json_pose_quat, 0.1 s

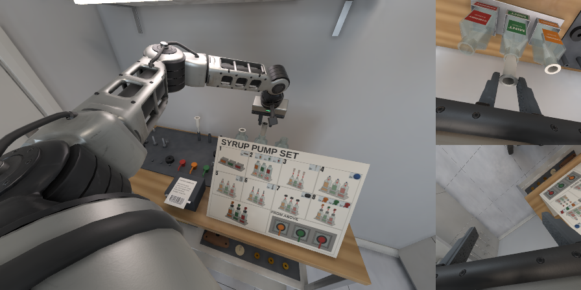R 371 -284 432, 0 0 -100, 0 100 0, 110. L 603 281 243, 40 18 -90, -40 91 0, 31. Base. Head 44 40. Camera 101 60 549, 55 54 -64, 70 -71 0
{"right": {"position": [0.371, -0.284, 0.432], "rotation": [0.000, 0.001, 1.000, 0.000], "gripper": 0.110}, "left": {"position": [0.603, 0.281, 0.243], "rotation": [0.220, -0.201, 0.953, 0.046], "gripper": 0.031}, "base": [0.000, 0.000, 0.000], "head": [0.776, 0.690]}

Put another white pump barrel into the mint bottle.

{"right": {"position": [0.371, -0.283, 0.432]}, "left": {"position": [0.603, 0.281, 0.213], "rotation": [0.220, -0.201, 0.953, 0.045], "gripper": 0.025}, "head": [0.773, 0.690]}
